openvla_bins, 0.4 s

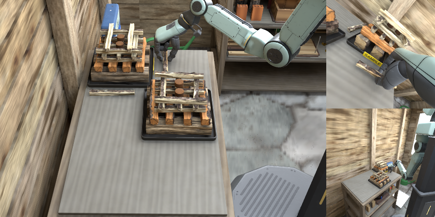R 8 -208 1649, -5 72 69, -100 -6 -1, 4, tips 19 38 148, 21 71 150, 8 52 86, -13 49 76. Base. Camera 1015, 1 -73 -69

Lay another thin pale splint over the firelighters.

130 102 96 128 128 128 0 128 130 128 129 127 128 128 128 124 128 129 125 128 128 128
